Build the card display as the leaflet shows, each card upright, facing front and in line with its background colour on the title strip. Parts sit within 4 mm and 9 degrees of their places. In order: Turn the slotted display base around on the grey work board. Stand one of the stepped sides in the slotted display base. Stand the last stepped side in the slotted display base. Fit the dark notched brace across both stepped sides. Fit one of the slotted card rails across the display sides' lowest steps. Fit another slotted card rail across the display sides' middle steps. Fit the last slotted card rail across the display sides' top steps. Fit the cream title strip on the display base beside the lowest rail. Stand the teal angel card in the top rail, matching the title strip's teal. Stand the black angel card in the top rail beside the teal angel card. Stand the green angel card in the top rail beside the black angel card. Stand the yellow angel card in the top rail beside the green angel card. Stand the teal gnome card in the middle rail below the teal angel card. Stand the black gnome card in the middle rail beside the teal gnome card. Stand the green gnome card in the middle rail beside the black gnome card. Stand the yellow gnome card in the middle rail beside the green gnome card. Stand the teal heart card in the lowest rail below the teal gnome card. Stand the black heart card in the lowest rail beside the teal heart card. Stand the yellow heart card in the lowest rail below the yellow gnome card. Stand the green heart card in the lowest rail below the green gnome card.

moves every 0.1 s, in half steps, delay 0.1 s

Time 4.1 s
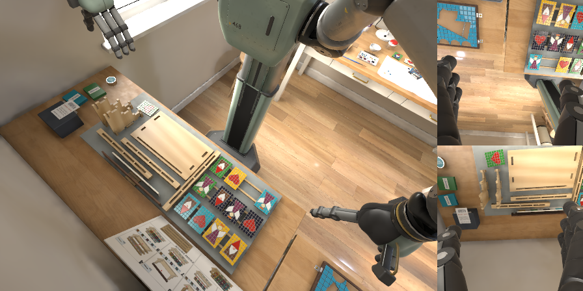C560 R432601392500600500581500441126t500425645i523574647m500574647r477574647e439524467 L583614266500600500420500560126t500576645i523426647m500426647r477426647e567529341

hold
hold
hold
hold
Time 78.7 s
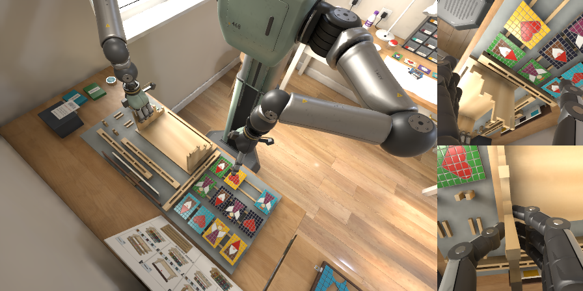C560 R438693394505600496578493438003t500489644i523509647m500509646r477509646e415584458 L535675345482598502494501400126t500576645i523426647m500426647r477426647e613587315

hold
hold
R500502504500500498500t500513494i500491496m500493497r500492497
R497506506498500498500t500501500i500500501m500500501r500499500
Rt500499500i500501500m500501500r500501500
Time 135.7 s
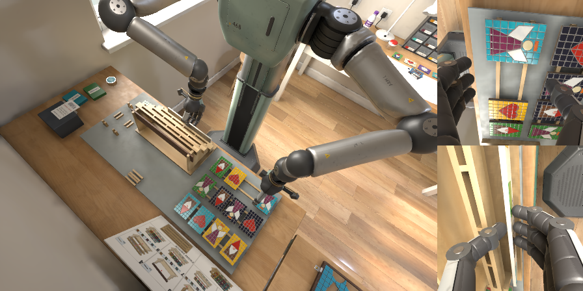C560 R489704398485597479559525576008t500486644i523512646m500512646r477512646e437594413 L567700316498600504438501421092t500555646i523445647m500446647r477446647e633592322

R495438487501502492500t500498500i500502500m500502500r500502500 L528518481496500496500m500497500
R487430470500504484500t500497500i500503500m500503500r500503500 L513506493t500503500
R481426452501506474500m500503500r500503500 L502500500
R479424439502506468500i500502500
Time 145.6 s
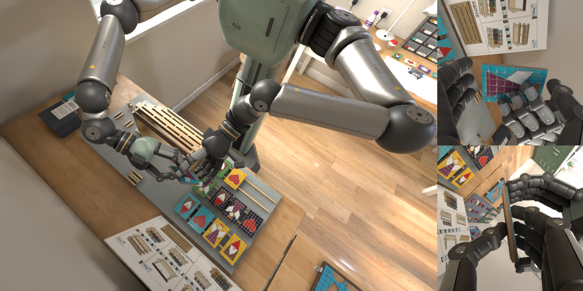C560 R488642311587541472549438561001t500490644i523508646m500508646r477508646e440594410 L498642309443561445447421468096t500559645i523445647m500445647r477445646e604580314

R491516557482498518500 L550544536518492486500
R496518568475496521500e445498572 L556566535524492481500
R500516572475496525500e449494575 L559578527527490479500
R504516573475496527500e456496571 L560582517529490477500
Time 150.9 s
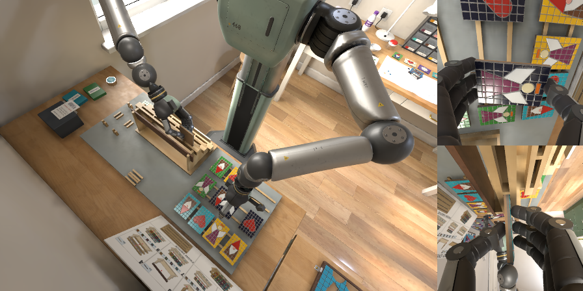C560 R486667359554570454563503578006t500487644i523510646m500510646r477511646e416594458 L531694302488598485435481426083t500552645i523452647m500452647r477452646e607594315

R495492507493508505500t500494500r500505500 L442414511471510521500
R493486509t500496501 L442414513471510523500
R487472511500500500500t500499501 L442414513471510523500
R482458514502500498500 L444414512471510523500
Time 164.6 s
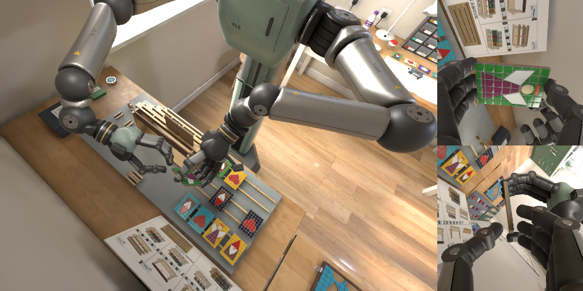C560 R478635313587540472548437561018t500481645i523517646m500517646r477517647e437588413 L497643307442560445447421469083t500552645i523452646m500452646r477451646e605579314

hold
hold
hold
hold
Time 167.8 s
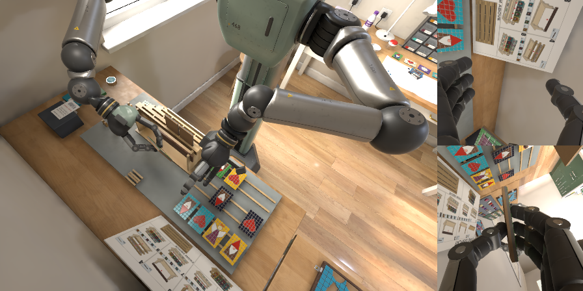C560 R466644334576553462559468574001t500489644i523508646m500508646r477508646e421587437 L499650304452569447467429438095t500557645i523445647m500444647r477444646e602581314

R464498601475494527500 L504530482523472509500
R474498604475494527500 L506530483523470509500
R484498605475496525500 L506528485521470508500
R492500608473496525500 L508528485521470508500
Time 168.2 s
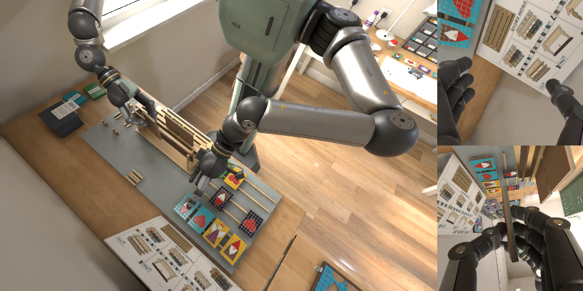C560 R459644356565560453561497579001t500489644i523508646m500508646r477508646e414583464 L500657300458576450487440421095t500557645i523445647m500444647r477444646e600584314

R500504607475494525500 L508528487521470508500
R504510603477496524500 L508528485521470506500
R509530584482496518500 L510528485519470506500
R511552562486496515500 L510528485517470508500
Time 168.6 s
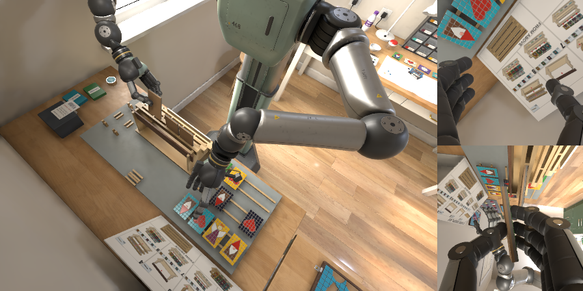C560 R458646379555561443557523579001t500489644i523508646m500508646r477508646e417585493 L501663297465581453510454412095t500557645i523445647m500444647r477444646e598588314

R510568535493498509500 L508530485517468508500
R506568515496500504500 L508528485519468506500
R504550504498500502500 L512528485519468506500
R502530500 L512526487517466508500e492508499
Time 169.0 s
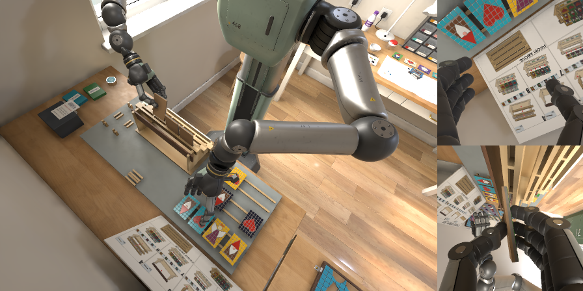C560 R459660385552561440555530578001t500489644i523508646m500508646r477508646e419589501 L503670293472586458533468411095t500557645i523445647m500444647r477444646e596591314

R504510500 L511524491515468508500
R504502502 L511522491515468506500
L513524489515466506500
R502498500 L512524487515466506500
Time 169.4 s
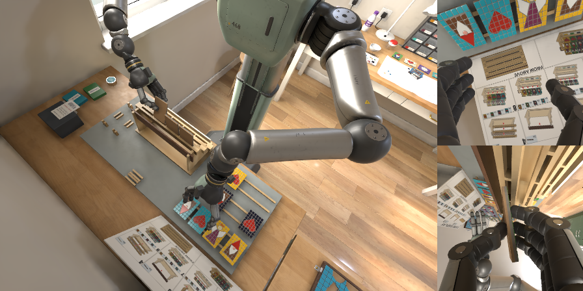C560 R459663385552561440554531578001t500489644i523508646m500508646r477508646e419590500 L505676291477590462557481420095t500557645i523445647m500444647r477444646e594594314

L513526489513466506500
L513524491513466506500
L511522491513466506500
L511522491513466506500
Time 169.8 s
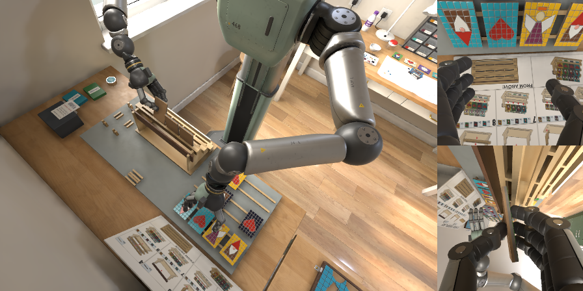C560 R459663385552561440554531578001t500489644i523508646m500508646r477508646e419590500 L507682288483593467576492436095t500557645i523445647m500444647r477444646e592597314

L513522493513466506500
L513522493514464504500
L513520491512464503500
L513520493511464505500
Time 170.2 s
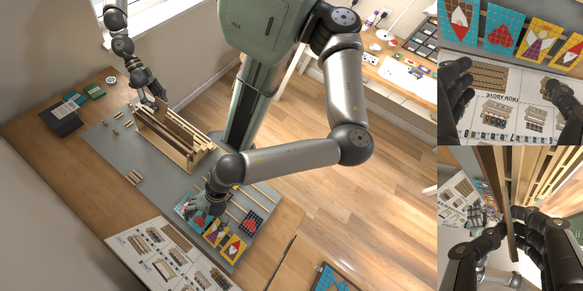C560 R459663385552561440554531578001t500489644i523508646m500508646r477508646e419590500 L509687286488596473591500458095t500557645i523445647m500444647r477444646e590601315

L513520493511466505500
L513520493510466503500
L515520496510464503500
L513518495510464503500
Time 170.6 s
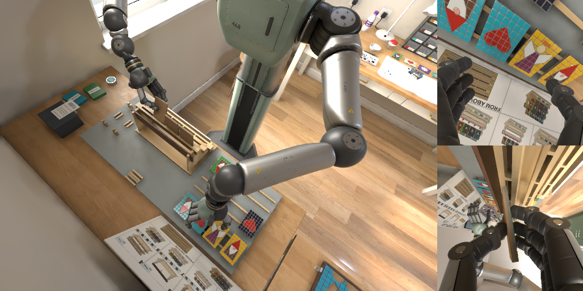C560 R459663385552561440554531578001t500489644i523508646m500508646r477508646e419590500 L512692285491597478599505484095t500557645i523445647m500444647r477444646e588604316

L513518495510464503500
L513518495510464503500
L513516493510464503500
L513516495510464501500e481504504
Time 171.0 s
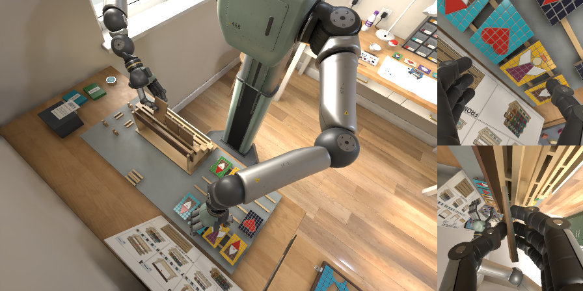C560 R459663385552561440554531578001t500489644i523508646m500508646r477508646e419590500 L514696283494599484599508513095t500557645i523445647m500444647r477444646e587607317

L512516497510464501500
L512514497508464501500
L514516498508464501500
L513516495508464503500
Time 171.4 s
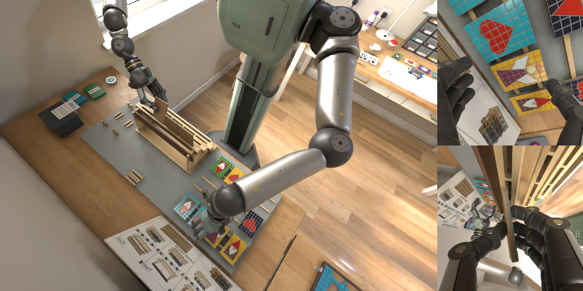C560 R459663385552561440554531578001t500489644i523508646m500508646r477508646e419590500 L517700283497599490591507540095t500557645i523445647m500444647r477444646e584609318

L512514497508462501500
L512514497508464501500
L510512497506466501500
L510512499506468501500
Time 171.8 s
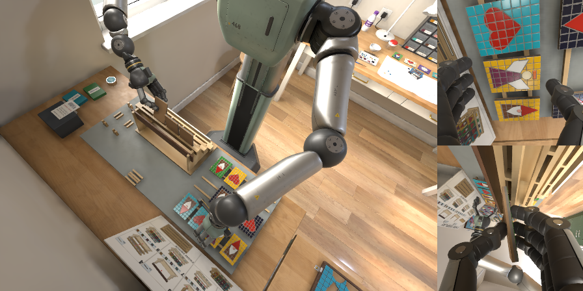C560 R459663385552561440554531578001t500489644i523508646m500508646r477508646e419590500 L519704281498600496577504564095t500557645i523445647m500444647r477444646e582611319

Ri500485493r500485493 L508508499504474500500
L508504501504484500500
L506500501502492500500
L504500500
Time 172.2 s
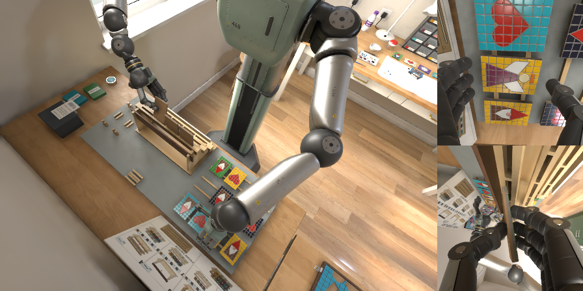C560 R459663385552561440554531578001t500489644i523508646m500508646r477508646e419590500 L520705281498600499565502576095t500557645i523445647m500444647r477444646e581613319

hold
L502498502
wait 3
R504496500 L504496500
hold
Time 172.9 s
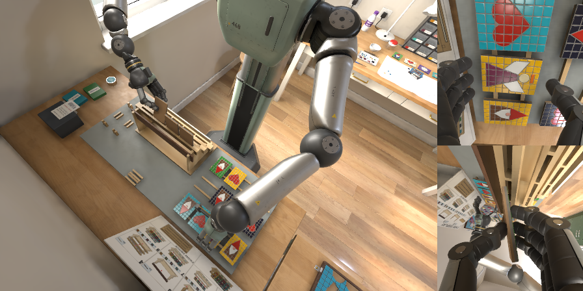C560 R459663385552561440554531578001t500489644i523508646m500508646r477508646e419590500 L520706281499600499564502576095t500557645i523445647m500444647r477444646e580613319

hold
R502498500
hold
R502502500502498500500 L504502502
R504506502504496500500e492496481 L504510502
R504506500504496500500e494496481 L504518502500502500500
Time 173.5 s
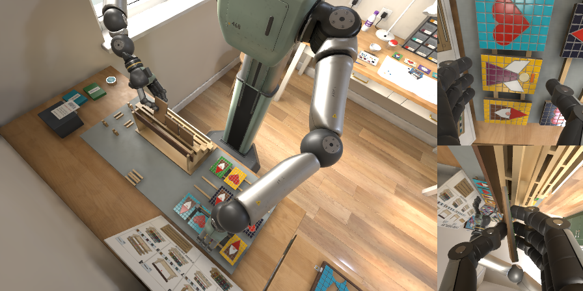C560 R459663385552562441554530579001t500489644i523508646m500508646r477508646e419590499 L520705281499600499564502576095t500557645i523445647m500444647r477444646e581613319

R502506500e496496485 L502526502
R502508504e497500492 L502528502
R501504510500498500500 L502520502
R501500508508498499500 L502512502t500497500i500504500m500504500r500504500
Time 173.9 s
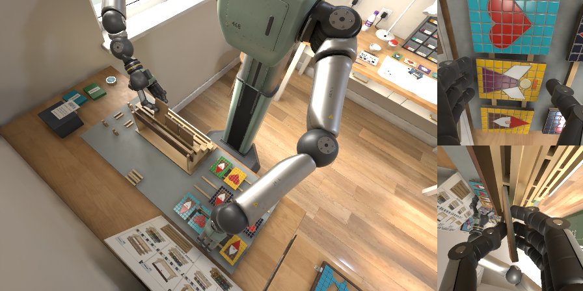C560 R459665385553563443552529580001t500489644i523508646m500508646r477508646e418589497 L520711281499600499565502576095t500557645i523445647m500444647r477444646e579615321

R500500498521498496500 L502504502t500495500i500505500m500505500r500505500
R501502488527498497500 L504504502i500505500m500505500r500506500
R504502484524500499500 Li500505500m500505500r500506500
R503502488516502500500 Lt500497500i500505500m500505500r500506500
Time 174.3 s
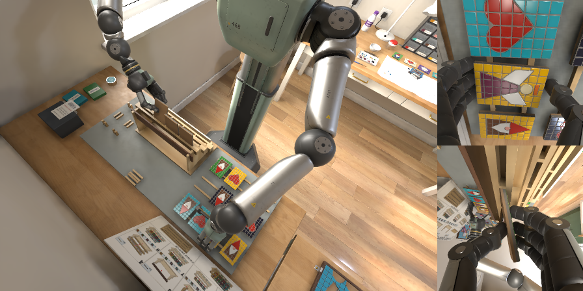C560 R459666385555568452552518584001t500489644i523507646m500508646r477508647e416588491 L520713281499600499565502576089t500554645i523448647m500448646r477448646e578616321

Lt500501500i500505500m500506500r500506500
R502498500502500500500 Li500505500r500500501
Lt500494500i500503500m500503500r500503500
L504500502500500498500t500480500i500507500m500507500r500509500
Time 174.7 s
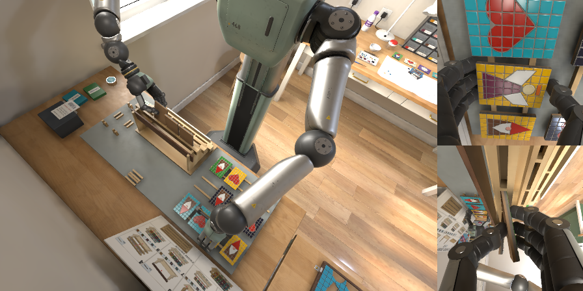C560 R459666383555571456552511584001t500489644i523507646m500508646r477508647e415587486 L520713281499600499565502576087t500556644i523452646m500452646r477451646e578616321

Lt500469498i500512500m500513500r500516499
Lt500466497i500516500m500516500r500518500
R500500498504502496500t500513494i500493497m500493497r500492497 L502494502500500500500t500466496i500518499m500518499r500519499
R497506492513506489500t500499500i500499500m500499500r500499500 L502486502500502500500
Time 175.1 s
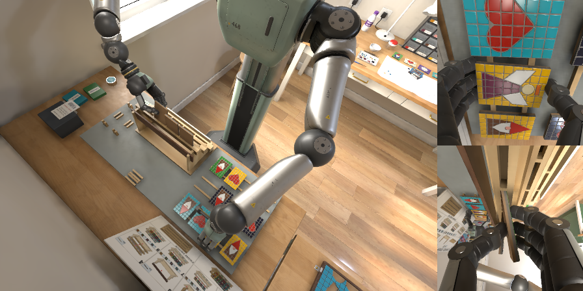C560 R459666383555571457552511585001t500489644i523507646m500508646r477508647e415587486 L520713281499600499565502576083t500553645i523452646m500452646r477452646e578616321

R495508489513508489500i500501500m500501500r500501500 L500476500498506500500i500518499m500518499
R497502494507510495500 L498470500496514500500
R498500500500512498500t500500499i500501500m500501500r500501500 L496470504496524502500
R502500502496512500500m500501500r500502500 L494474503494530501500
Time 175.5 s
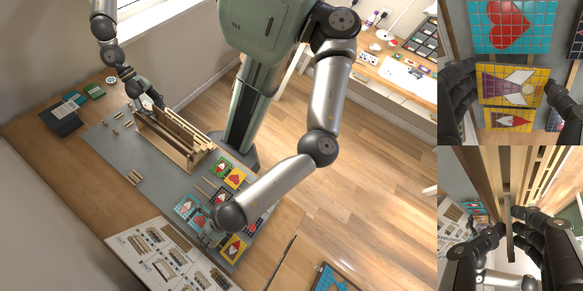C560 R458667381557571459558501582005t500487645i523510647m500509646r477509647e415588483 L520709281499600497569503572083t500552645i523452646m500452646r477452647e580614320

R502498502496512504500t500498500i500502500m500503500r500503500 L494478503492534499500
R500494502493512505500t500495500i500506500m500506500r500507500 L490482503492536499500
R495490506494508503500t500494501 L490484501492536499500
R495484509t500496501i500505500m500504500 L492482501492536501500e507484495
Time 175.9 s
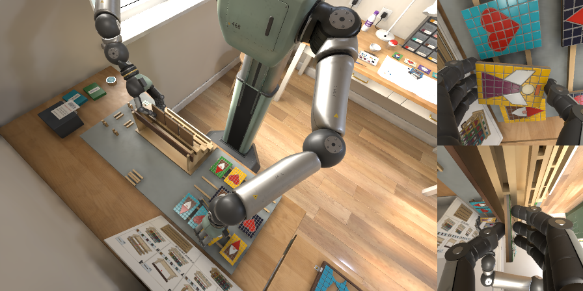C560 R457667381552570451565505576009t500485644i523512647m500512646r477512647e416589488 L517704281498600492585506552083t500552645i523452646m500452646r477452647e582612319

R489472511t500499501 L492480503492538501500e505480493
R484456512500500500500 L491480505490536499500e501484494
R488442501502500496500 L489480505490536499500e500488496
R500434480505500493500 L491480505490536499500
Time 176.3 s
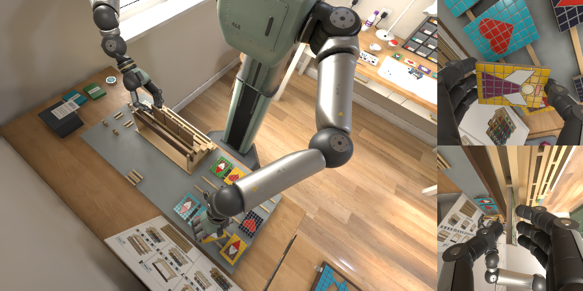C560 R455661383551570450566506575017t500482645i523516647m500516646r477517647e417587493 L515701281495599486596508526083t500552645i523452646m500452646r477452647e584608317

R511438453510500487500 L492480503490536499500
R524450430514500482500 L490480503490536499500
R532462411517502478500e489482390 L490480503490536497500
R537474404517502476500 L491480505490536497500
